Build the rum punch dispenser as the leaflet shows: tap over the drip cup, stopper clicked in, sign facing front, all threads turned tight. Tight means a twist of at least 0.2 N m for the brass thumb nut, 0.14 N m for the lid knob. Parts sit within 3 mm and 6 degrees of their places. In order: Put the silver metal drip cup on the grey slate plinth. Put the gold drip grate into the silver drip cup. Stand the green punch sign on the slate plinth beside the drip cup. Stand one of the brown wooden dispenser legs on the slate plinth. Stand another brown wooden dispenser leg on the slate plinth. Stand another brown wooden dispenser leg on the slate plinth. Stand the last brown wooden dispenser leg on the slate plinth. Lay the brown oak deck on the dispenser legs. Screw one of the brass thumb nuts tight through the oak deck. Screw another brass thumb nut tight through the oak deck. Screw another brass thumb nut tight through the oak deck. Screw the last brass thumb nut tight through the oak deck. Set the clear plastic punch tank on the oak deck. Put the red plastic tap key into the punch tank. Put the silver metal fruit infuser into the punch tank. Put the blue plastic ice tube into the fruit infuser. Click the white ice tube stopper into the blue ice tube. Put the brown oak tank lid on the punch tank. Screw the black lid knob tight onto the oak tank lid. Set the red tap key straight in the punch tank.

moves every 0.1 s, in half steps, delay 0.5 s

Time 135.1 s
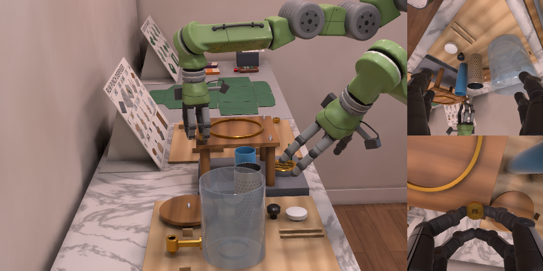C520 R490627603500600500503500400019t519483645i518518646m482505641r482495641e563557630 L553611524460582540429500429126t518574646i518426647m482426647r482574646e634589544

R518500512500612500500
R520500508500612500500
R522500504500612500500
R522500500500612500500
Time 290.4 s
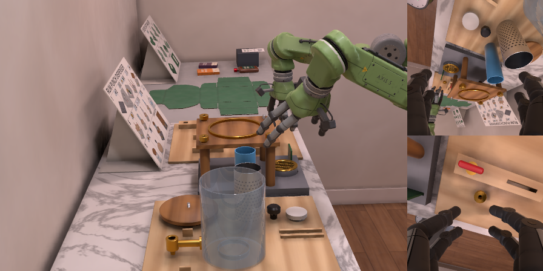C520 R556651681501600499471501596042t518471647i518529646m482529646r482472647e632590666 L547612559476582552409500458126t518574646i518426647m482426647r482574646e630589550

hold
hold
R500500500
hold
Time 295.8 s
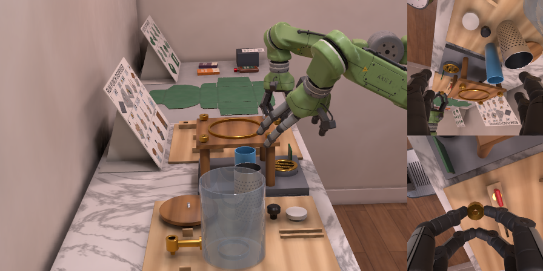C520 R553639672499600500401499511019t518484646i518519646m482506642r482495642e629588662 L547611559476582552409500458126t518574646i518426647m482426647r482574646e631588551

R496470472500392500500
R496472472500392500500e488482490 Le497502499
R496476472500394500500e489474489 Le497504499
R497478469500394500500
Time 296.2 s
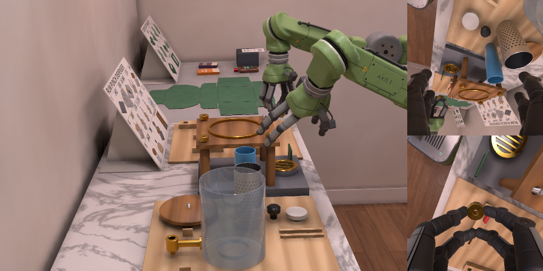C520 R551631665499600500423500437019t518484646i518519646m482506642r482495642e626587660 L547611559476582552409500458126t518574646i518426647m482426647r482574646e631588551

R497478469498394501500
R495478470498394501500
R495484470500392500500
R496486472501392502500
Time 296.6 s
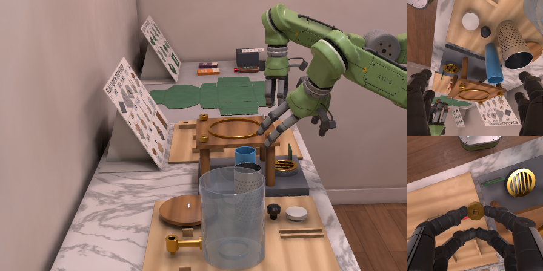C520 R549625659499600500492500400019t518484646i518519646m482506642r482495642e624583658 L547611559476582552409500458126t518574646i518426647m482426647r482574646e631589551

R497486471501394502500
R497488471501396502500
R496490472501396502500
R496496474500404500500
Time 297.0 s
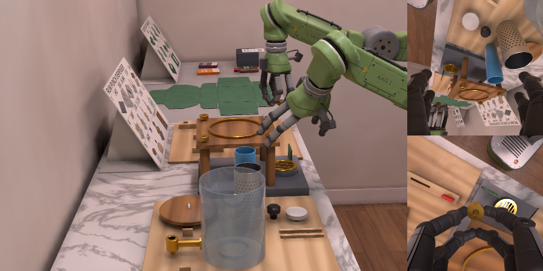C520 R548621652500600499565499424019t518484646i518519646m482506642r482495642e621583655 L547612559476582552409500458126t518574646i518426647m482426647r482574646e631589551

R498496477498416501500t501515494i499476490
R499498481498430501500
R499498487501444502500
R501500491501460502500i499477490
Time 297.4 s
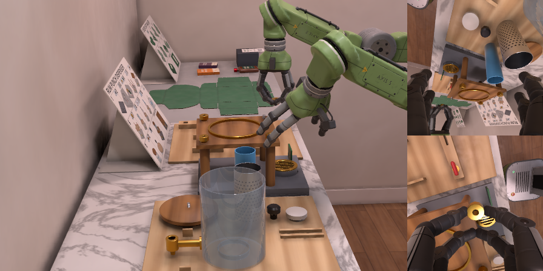C520 R546619645500600500600500493019t518484646i518519646m482506642r482495642e618584652 L547612559476582552409500458126t518574646i518426647m482426647r482574646e631589551

R502498495500476500500
R503498497500488500500i499478491m500491496r500509496
R502498499500494500500
hold
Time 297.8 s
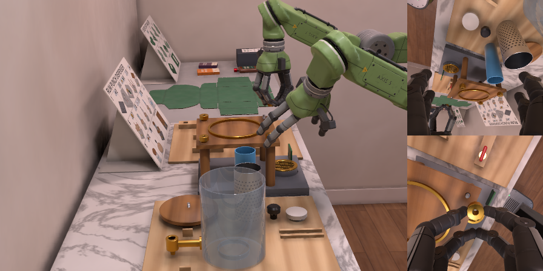C520 R545619640500600499587500550019t519483646i518519646m482506642r482495642e617584650 L547612559476582552409500458126t518574646i518426647m482426647r482574646e631589551

hold
hold
hold
R505498502t500514494m500492496r500508496
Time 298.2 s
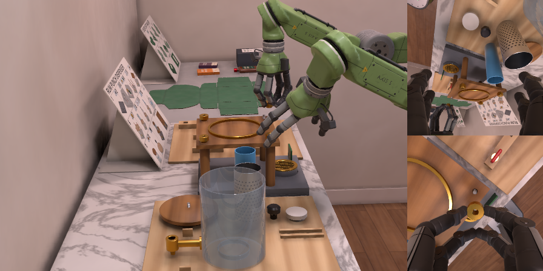C520 R545619639500600500577500564019t519483646i518519646m482506642r482495642e616584649 L547612559476582552409500458126t518574646i518426647m482426647r482574646e631589551

R506498504
hold
Rt500515494
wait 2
R498500507
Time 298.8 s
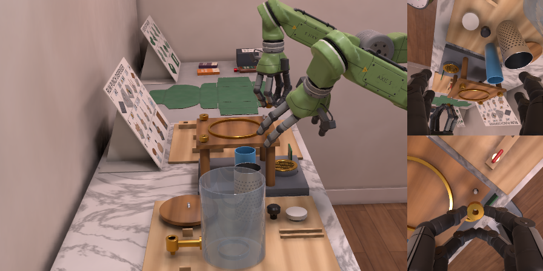C520 R545619639500600500577500564019t519483646i518519646m482507642r482495642e617584649 L547612559476582552409500458126t518574646i518426647m482426647r482574646e631589551

R492504514
R487512518e491500505
R487518518
R492518514
R498516507e501506502
R501512504501500502500
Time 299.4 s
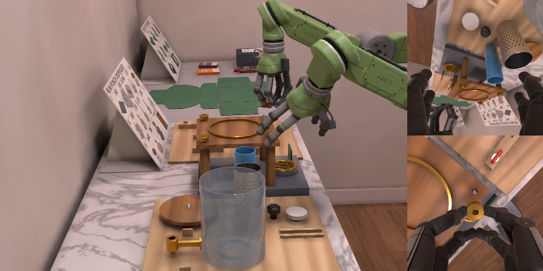C520 R545619640500600500577500564019t519483646i518519646m482507642r482495642e616585650 L547612559476582552409500458126t518574646i518426647m482426647r482574646e631589551

R504510500
R504510500
R503508501
R503510501
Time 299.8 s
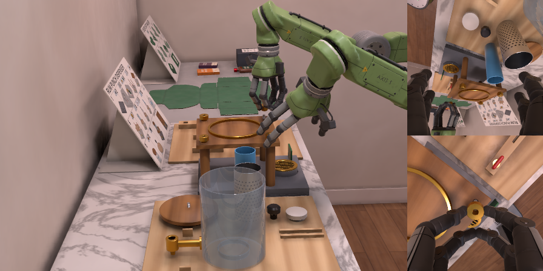C520 R542623643500600500577500564019t519483646i518519646m482507642r482495642e615585651 L547612559476582552409500458126t518574646i518426647m482426647r482574646e631588551

R503510501
hold
Rt499514494i501479491
hold
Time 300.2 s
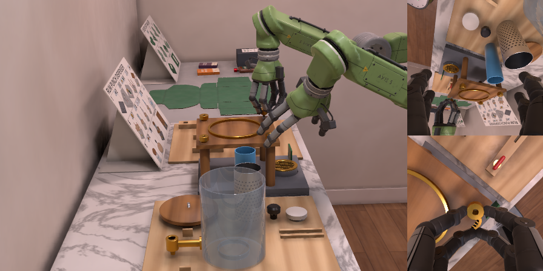C520 R542626643500600500577500564019t519483646i518519646m482507642r482495642e615587651 L548611559476582552409500458126t518574646i518426647m482426647r482574646e631588551

hold
R500500500500516500500
R499500498500534500500t500515494i501478491
R494500496500556500500
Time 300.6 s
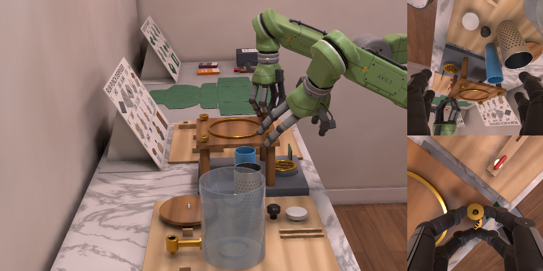C520 R542627643499600500577500564019t519483646i518519646m482507642r482495642e615588651 L547611559476582552409500458126t518574646i518426647m482426647r482574646e631588551

R492500497500576500500
R489500498498594501500
R485500501498606501500
R486500503498610501500
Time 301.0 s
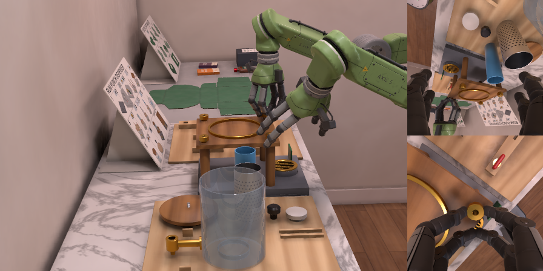C520 R541627643499600500584500554019t518483646i518519646m482507642r482495642e615587651 L547611559476582552409500458126t518574646i518426647m482426647r482574646e631588551

R486500508500612500500
R487500511500612500500
R490500514498612501500e491480505
R493500515498612501500e490486508
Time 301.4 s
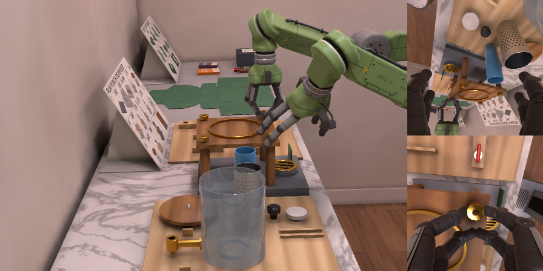C520 R538627642499600500598501481019t518483646i518519646m482507642r482495642e614582651 L548611559476582552409500458126t518574646i518426647m482426647r482574646e631588551

R496500519498612501500
R501500519500612500500
R505500518500612500500e501492508
R507500519500612500500e501500508
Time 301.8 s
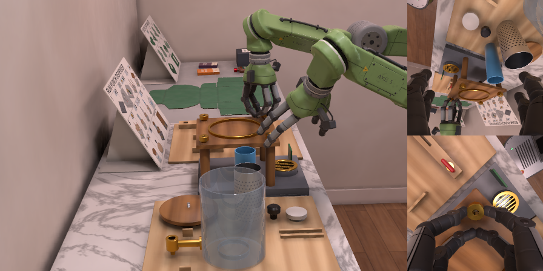C520 R535627644500600500552500414019t518483646i518519646m482507642r482495642e612577651 L547611559476582552409500458126t518574646i518426647m482426647r482574646e631588551

R511500517498612501500e504506509
R515500516498612501500e507506508
R516500513500612500500e508508505
R518500508500612500500e512502504 Le497502499
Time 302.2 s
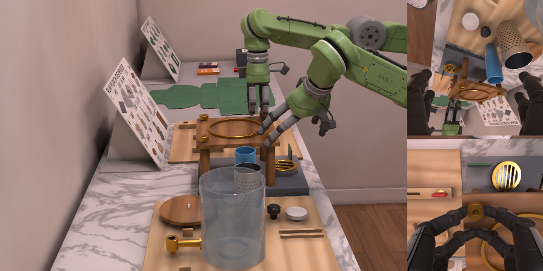C520 R535627648500600500482500402019t518483646i518519646m482507642r482495642e612574653 L547612559476582552409500458126t518574646i518426647m482426647r482574646e631588551

R519500506500612500500e512504504
R520500503498612501500
R519500499498612501500e513504499
R519500495499612498500e510508498
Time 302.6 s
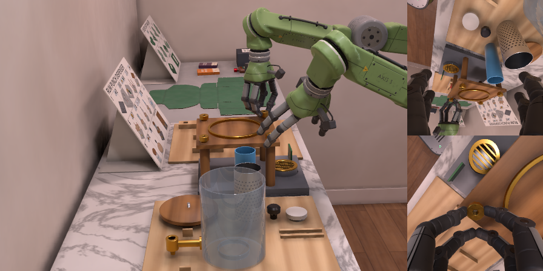C520 R537627651500600500410500456019t518483646i518519646m482507642r482495642e614575654 L548612559476582552409500458126t518574646i518426647m482426647r482574646e631588551

R518500491499612498500e509504496
R515500490500612500500e509504495
R512500487500612500500e506502493
R510500486500612500500e502500493
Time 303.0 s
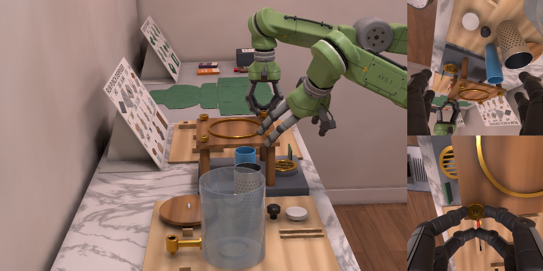C520 R541627651499600500407499537019t518483646i518519646m482507642r482495642e618576655 L548612559476582552409500458126t518574646i518426647m482426647r482574646e631588551

R507500485500610500500
R503500486500594500500e496496495
R501500491497572499500e494502496
R502500495498540501500
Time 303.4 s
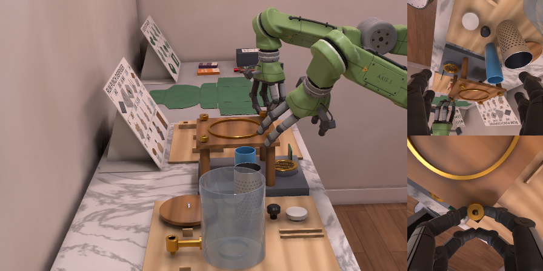C520 R543627648499600500465500594019t518483646i518519646m482507642r482495642e620577654 L547611559476582552409500458126t518574646i518426647m482426647r482574646e631588551

R504500499500514500500
hold
hold
R503500503500498500500t501511496i499484494m500494497r500506497
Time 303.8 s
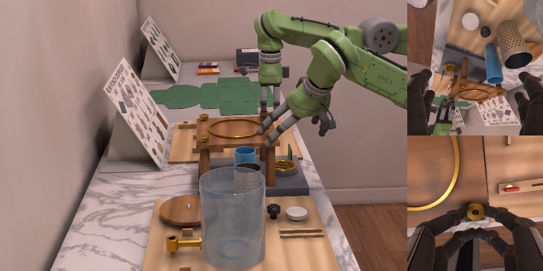C520 R543627645499600500526500597019t518483646i518519646m482507642r482495642e620576653 L547612559476582552409500458126t518574646i518426647m482426647r482574646e631588551

R503500503500494500500t500504499i500494499m500498499r500502499
R503500503500488500500t500499500i500501500m500501500r500499500
R504500505500482500500t500499500i500501500m500501500r500499500
R503500507500464500500t500498500i500501500m500502500r500498500
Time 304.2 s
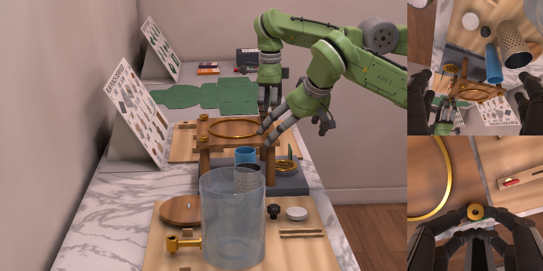C520 R543627645499600500528500596019t518483646i518519646m482507642r482495642e620576652 L547612559476582552409500458126t518574646i518426647m482426647r482574646e631588551

R502500510500442500500t500498500i500502500m500502500r500498500
R497498514500414500500t500495500i500505500m500508501r500492501
R495498515500394500500t500495500i500506500m500511503r500488503
R492498512500386500500t500497500i500503500m500511503r500488503
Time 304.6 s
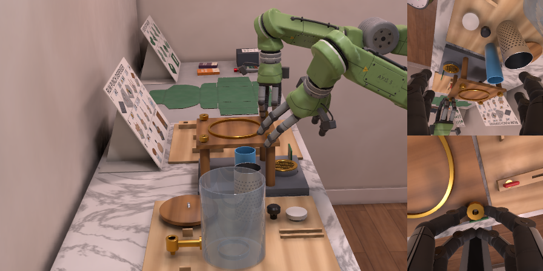C520 R543628646499600500517500599023t518481647i518521646m482508643r482493642e620576653 L547611559476582552409500458126t518574646i518426647m482426647r482574646e631588551

R488498507500384500500i500499500m500508503r500491503
R488498502501384502500r500494502
R491498499501384502500m500503501
R494500496500384500500
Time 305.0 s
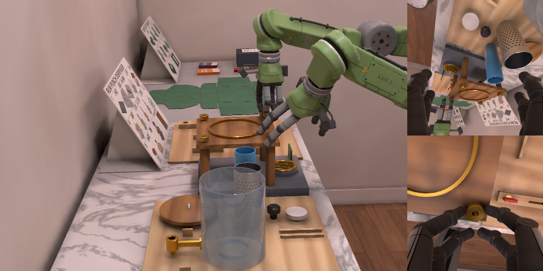C520 R542628648500600500452500588034t518476647i518526647m482517644r482485644e619578653 L547611559476582552409500458126t518574646i518426647m482426647r482574646e631588551

R496500495500384500500
R500500494500384500500r500499500
R502498495501384502500
R503498497500384500500
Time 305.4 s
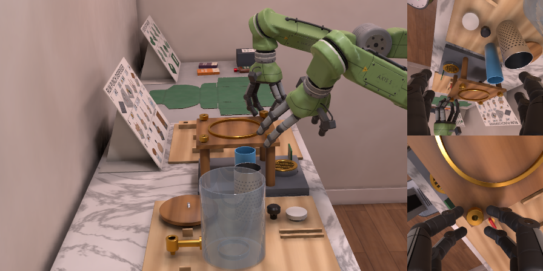C520 R540628648500600500405500531032t518476647i518524646m482522647r482478647e616581653 L547612559476582552409500458126t518574646i518426647m482426647r482574646e631588551

R504500499500384500500
R504500499500384500500
R504500500500384500500
R503498501500386500500
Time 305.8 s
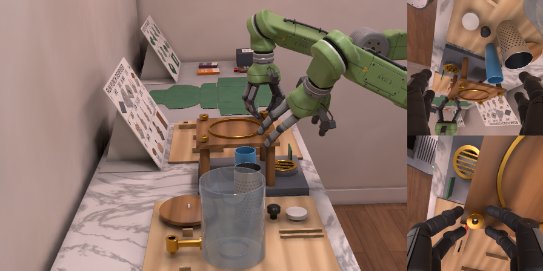C520 R539628647499600500414500448032t518476647i518524646m482523647r482477647e614584653 L547612559476582552409500458126t518574646i518426647m482426647r482574646e631588551

R503500501500384500500e494504502
R503498501501384502500e498498501
R504498500501384502500
R504498500500384500500e498500501 Le497502499
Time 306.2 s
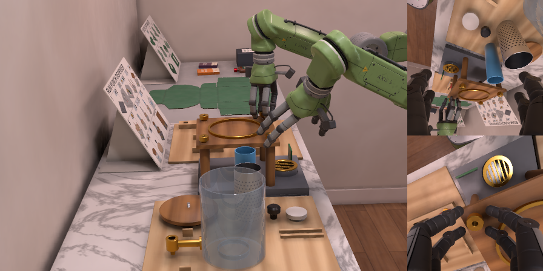C520 R539628647500600500494500400032t518476647i518524646m482523647r482477647e613587653 L547612559476582552409500458126t518574646i518426647m482426647r482574646e631588551

R503500501500384500500
R501500502500386500500
R503500501500384500500
R503498503501384502500
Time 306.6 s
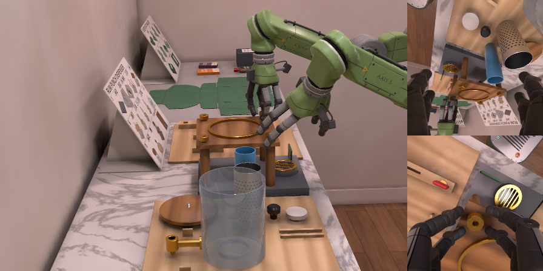C520 R539628647499600500572501431032t518476647i518524646m482523647r482477647e613588652 L547612559476582552409500458126t518574646i518426647m482426647r482574646e631588551

R503498503501388502500
R504498500500408500500
R504498500500434500500
R503498501500466500500
